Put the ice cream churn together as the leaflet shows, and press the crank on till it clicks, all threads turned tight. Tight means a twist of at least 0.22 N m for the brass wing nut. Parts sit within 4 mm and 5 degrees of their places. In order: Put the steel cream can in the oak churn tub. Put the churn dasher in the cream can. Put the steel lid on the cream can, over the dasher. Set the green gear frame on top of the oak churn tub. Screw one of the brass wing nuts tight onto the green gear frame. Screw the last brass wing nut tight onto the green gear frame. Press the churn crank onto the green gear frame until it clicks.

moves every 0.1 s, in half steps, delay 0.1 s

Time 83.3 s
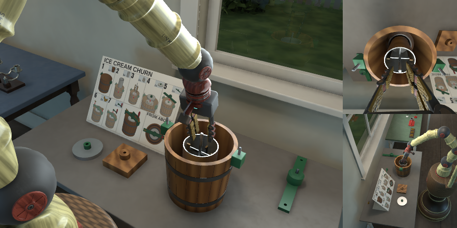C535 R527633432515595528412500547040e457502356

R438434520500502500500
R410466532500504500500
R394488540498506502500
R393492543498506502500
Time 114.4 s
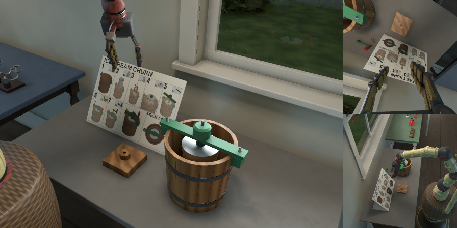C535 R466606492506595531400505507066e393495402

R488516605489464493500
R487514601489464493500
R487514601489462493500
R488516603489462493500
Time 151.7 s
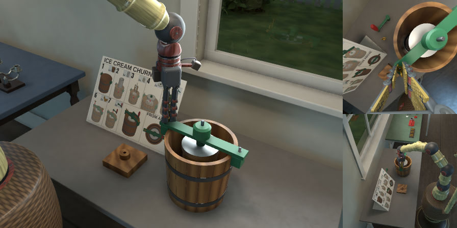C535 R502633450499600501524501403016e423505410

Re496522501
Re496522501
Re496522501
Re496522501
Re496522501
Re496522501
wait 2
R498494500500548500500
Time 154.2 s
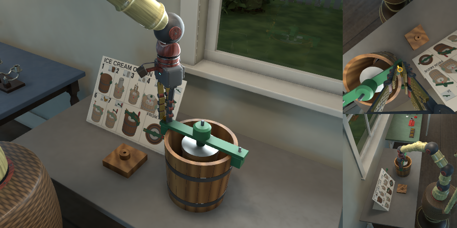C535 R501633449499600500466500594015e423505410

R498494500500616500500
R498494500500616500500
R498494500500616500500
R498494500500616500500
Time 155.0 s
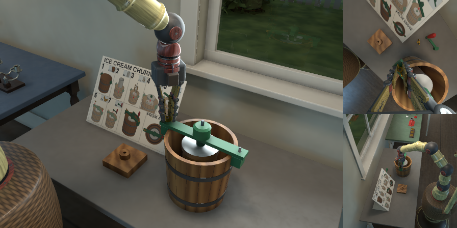C535 R501633450499600501597501523015e424504410

R498496500498614500500
R498496500498616500500
R498496500500608502535
R498496500500570500500
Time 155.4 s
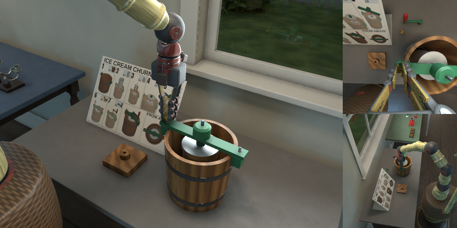C535 R502633450499600500583501444015e424505411

hold
R498496500500504500500
hold
hold
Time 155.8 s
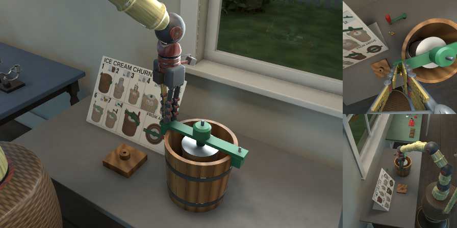C535 R502633450499600500561501421017e424505411

R496496499
hold
hold
hold
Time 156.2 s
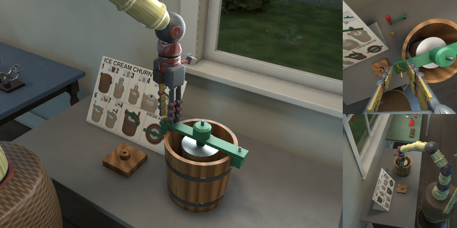C535 R502633450499600500561501421051e424504411

R498496498500492500500
R498496498500456500500
R498496498500418498500
R496498499502398498500
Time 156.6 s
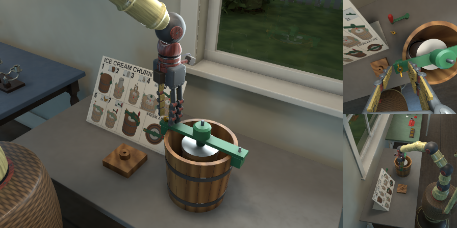C535 R502633450499600500571501429050e424504411

R496498499502394500500
R498496498500394500500
R498496498500394498500
R498496498500392498500
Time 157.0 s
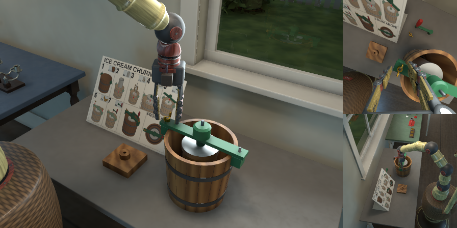C535 R502633450499600500600501507050e424504411

R496496499500392500500
R496496499500394500500
R498496498500394500500
R498496498502394500500
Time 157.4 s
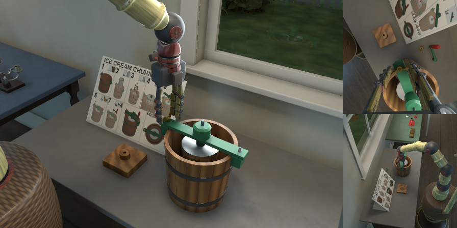C535 R501633450499600500566500575050e424504411

R496496499502394500486
R496498499500392498500
R496496499500400498500
R496496499500436500500
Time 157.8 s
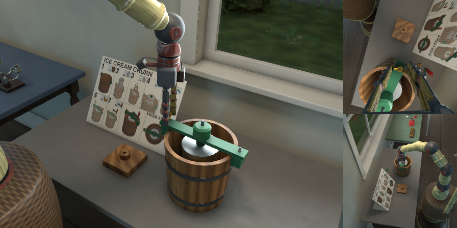C535 R501633450499600501504499600050e424504410

R498496498500476500500
hold
R498496498500500500460
R496496501500500500464
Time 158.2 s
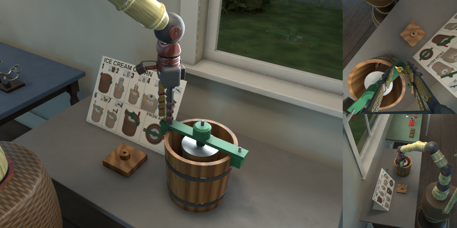C535 R501633449499600500476499597036e424504410

Re498508500
hold
R497496496
hold
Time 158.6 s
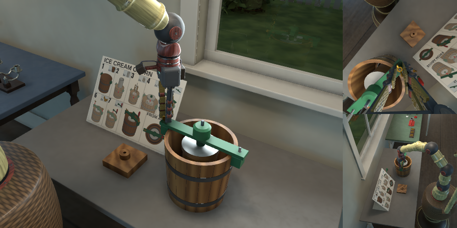C535 R501633449499600500476499597016e423505410

hold
hold
hold
hold
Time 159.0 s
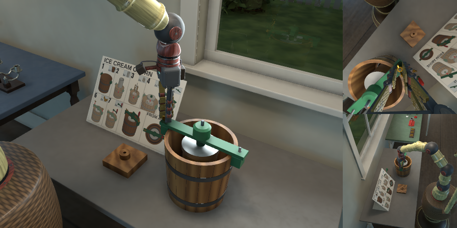C535 R501633449499600500476500597015e424505410

R498496500500542500500
R498496500500582500500
R498496500500598500500
R498496500500600500500
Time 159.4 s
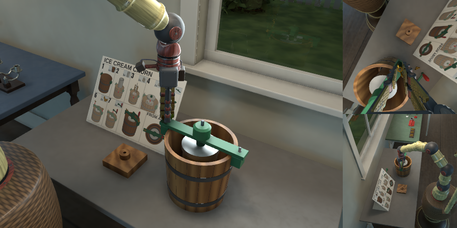C535 R501633450499600500513500599015e424505410

R498496500500600500500
R498496500500600500500
R498496500500600500500
R498496500500594500500
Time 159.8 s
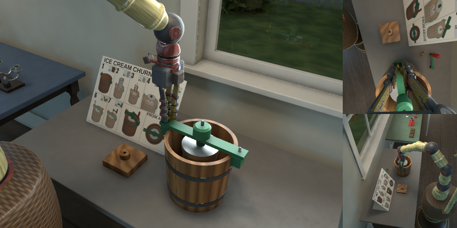C535 R501633450499600501569500572015e423504410

R498496500500560500500
hold
R498496500500504500500
hold
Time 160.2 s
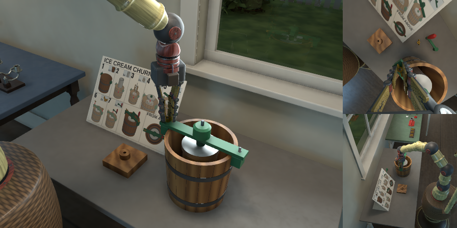C535 R501633450500600501594500535015e423504410

hold
R498496500500530500500
R498496500500556502500
R498496500500544502500
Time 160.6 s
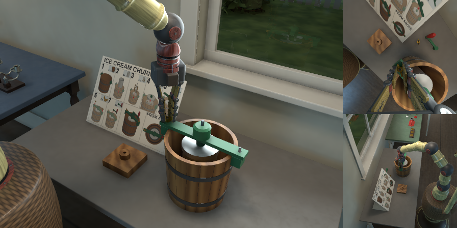C535 R501633450500600500598500521015e424504411

R498496500500518500500
hold
hold
R498496500500530500500
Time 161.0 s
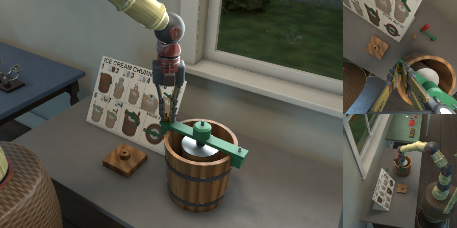C535 R501633450499600500600501507015e424504411

R498496500500556500500
R498496500500544500500
hold
R498496500500502500500
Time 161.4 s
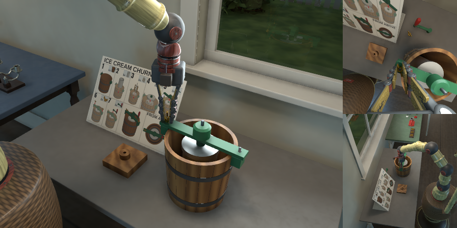C535 R501633450499600500598501481015e424504411

hold
R498496500500504500500
R498496500500530500500
R498496500500554500500
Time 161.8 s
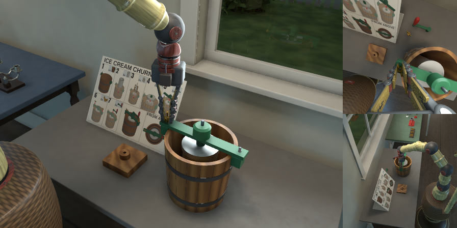C535 R501633450499600500598501478015e424504411

R498496500500544500500
hold
hold
hold
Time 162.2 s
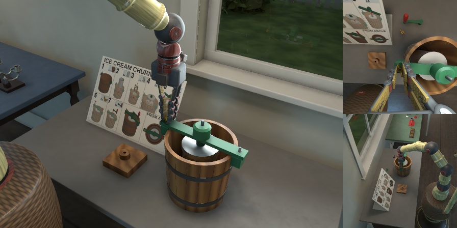C535 R502633450499600500588501453015e424504411

R498496500500522500500
R498496500500546500500
R498496500500558500500
R498496500500554500535
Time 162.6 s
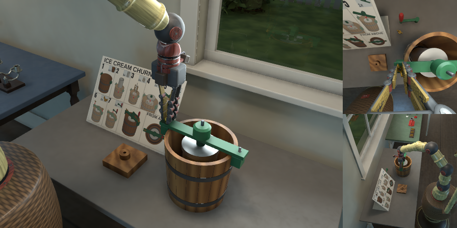C535 R502633450499600500577501436015e424504411

R498496500500534500500
hold
hold
hold
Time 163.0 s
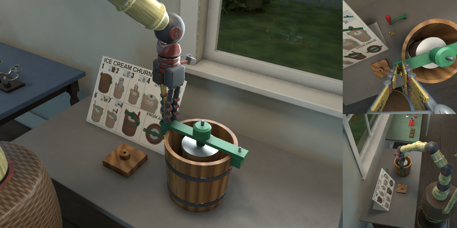C535 R502633450499600500562501421016e424504411

hold
hold
hold
hold
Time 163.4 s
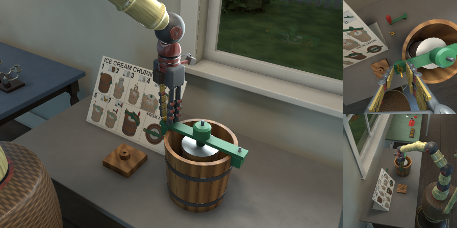C535 R502633450499600500562501422045e424504411

hold
R498498498500494500500
R496496499500458500500
R496496499500418500500
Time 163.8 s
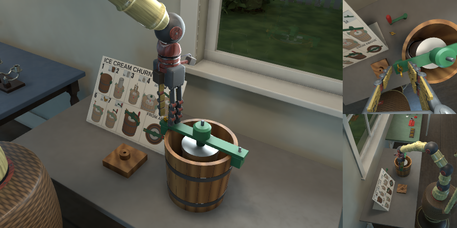C535 R502633450499600500566501425050e424504411

R496496499500398500500
R498498498500394500500
R498496498502392500500
R498496498502392498500
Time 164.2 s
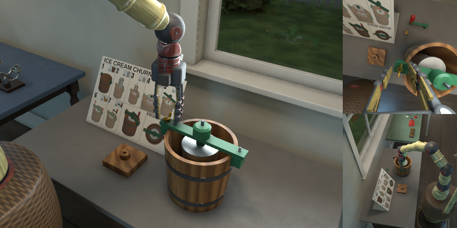C535 R501633450499600500598501478050e424504411

R498496498500394498500
R496496499500394498500
R498496500500392500500
R498496498500392500500
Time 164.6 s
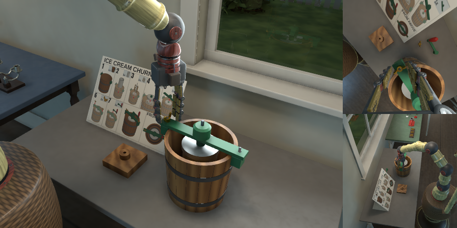C535 R501633450500600500579500561050e424504411

R498498498500394500500
R496498499500394500486
R496496499500394500500
R496496499502400500500
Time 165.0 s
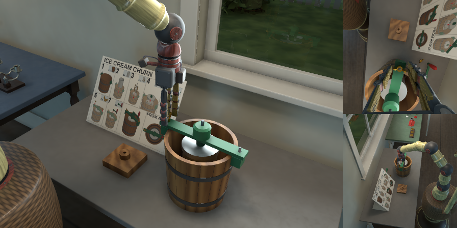C535 R502633450499600500523500597050e424504411

R496496499502436500500
R498496498500476498500
R498496498
R496498499500500500464
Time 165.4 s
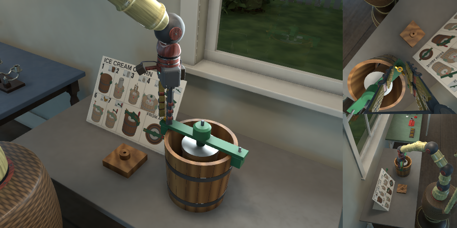C535 R501633450499600501476499597036e424504410

hold
R498496498
hold
hold
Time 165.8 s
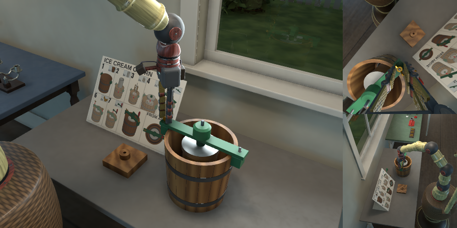C535 R501633450499600501476499597020e424504410

hold
hold
hold
hold
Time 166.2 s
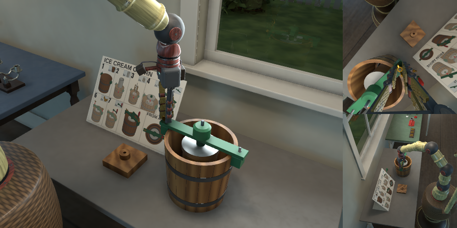C535 R501633449499600501476499597015e424504410

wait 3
R498494498
hold
hold
R498494500500544500500
R498494500500590500500
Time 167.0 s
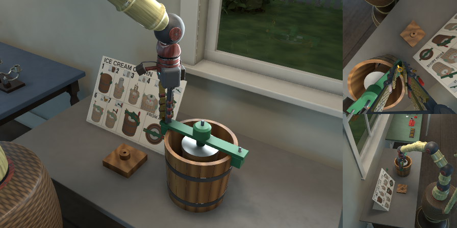C535 R501633449499600501478499598015e424504410

R498494500500610500500
R498494500500610500500
R498494500500610500500
R498494500500602500500
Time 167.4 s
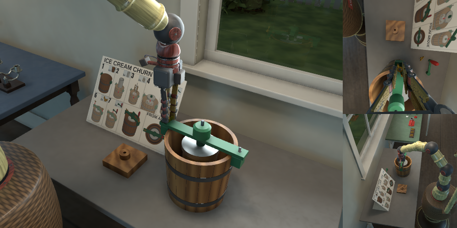C535 R501633450499600501553500585015e424504410

R498494500500566500500
R498494500500530500500
hold
R498494498
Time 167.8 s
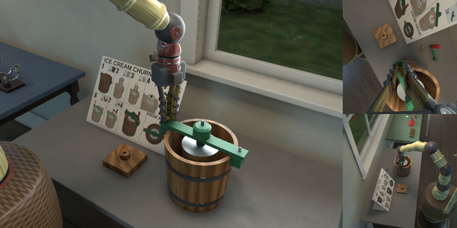C535 R501633450498600499580502559016e424504411

R498494498502504498528
hold
hold
hold
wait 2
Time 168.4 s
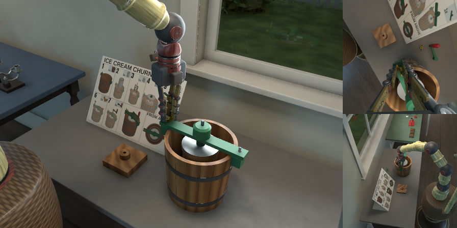C535 R502633450499600500581501559022e424504411

hold
hold
hold
hold
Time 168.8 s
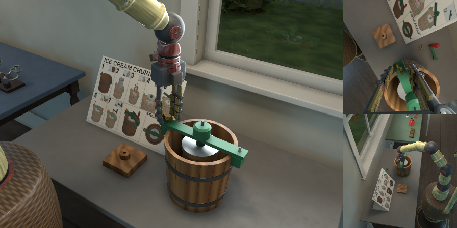C535 R501633450499600500581500558044e424504411

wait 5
R496498501
hold
hold
R498496498
R498492498
R498472498
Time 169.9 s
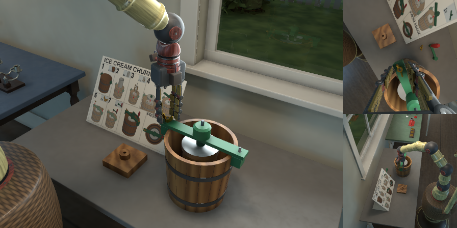C535 R501633450499600500581501558044e424504411

R498450500500496500497
R501448506500482500500
R503462510500468500500
R508478513500462500500
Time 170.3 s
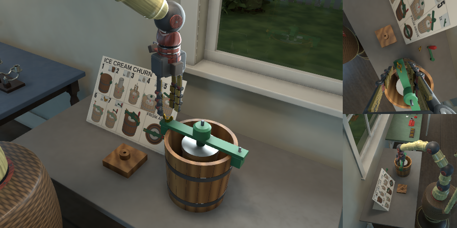C535 R502625451499600500576500565044e421502410

R510486513500462500500
R508490511500462500500
R506492511502462500500
R506494511502462500500
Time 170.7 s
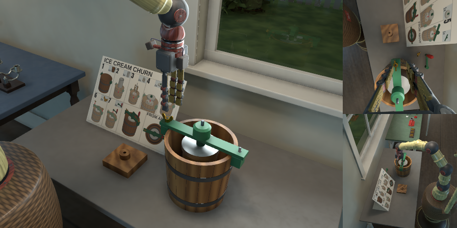C535 R504623453499600500555501583041e422502411

R508494511500462498500
R508494511500462498500
R506494511500462500500
R506496511500462500500
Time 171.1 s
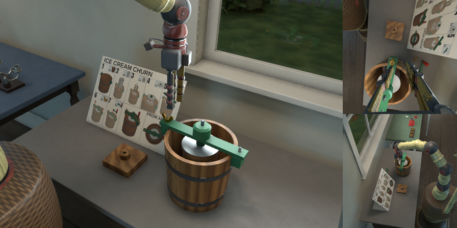C535 R506622456499600500530500595041e424503412

R508496511500462500500
R506496511500462500500
R506494511502462498500
R506494513502462498500
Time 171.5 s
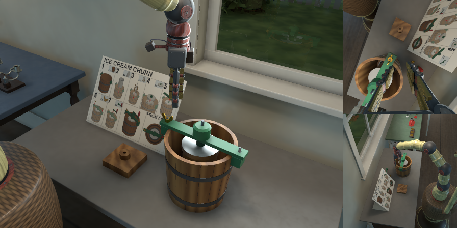C535 R508622459499600500502500600041e426504414

R506494513500462500500
R506496511500462500500
R508496511500462500500
R508496511500462498500
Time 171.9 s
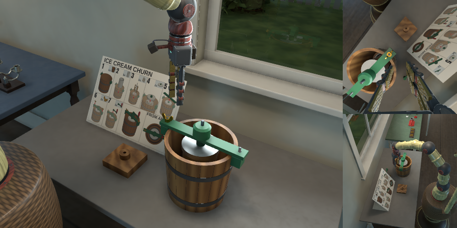C535 R510622462499600500471500596041e428505415

R508496511500462498500
R506500511500462500500
R506502511500462500500
R506504511502462500500
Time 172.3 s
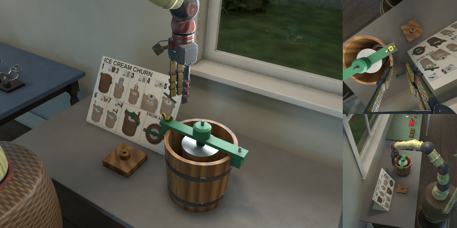C535 R512622464499600500445500584041e430507417

R508506511502462500500
R508508511500462498500
R506508511500462498500
R506508513500462500500
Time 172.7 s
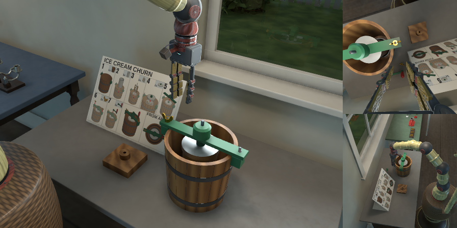C535 R514624467500600500427500568041e432508419

R506510513500462500500
R508512511500462500500
R506512511502462498500
R506512511502462498500
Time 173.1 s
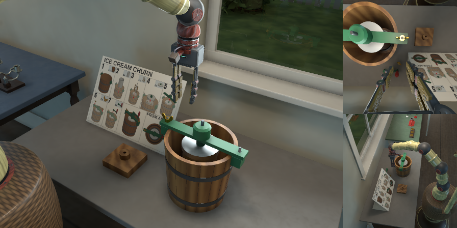C535 R516627469499600500411499545041e434511421

R506512511500462500500
R508516511500462500500
R508518513500462500500
R508518513500462498500
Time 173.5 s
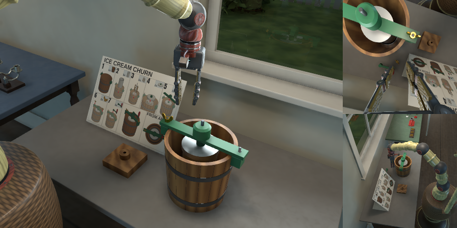C535 R518632473499600500401499515041e438514424

R506518511500462498500
R503520510500462500500
R506520511502462500500
R508522511502462500500
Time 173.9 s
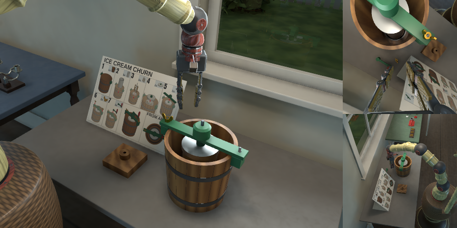C535 R519636475499600500400499490041e440516425

R508522511500462498500
R506524513500462498500
R506526513500462500500
R506528511500462500500
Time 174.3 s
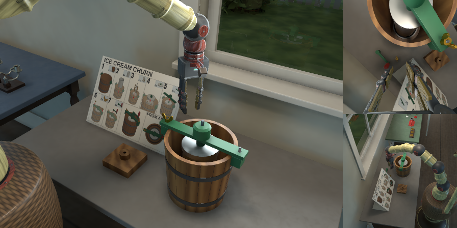C535 R522642478499600500409499460041e444522429

R506530511502462500500
R506532511502462498500
R508536511500462498500
R506546513500460498500
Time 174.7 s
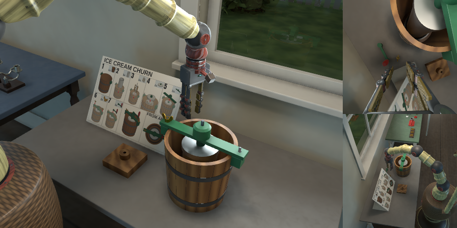C535 R523649480499600500421500439041e446525431

R506560511500462500500
R503576508500474500500
R503586504502486500500
R498578500
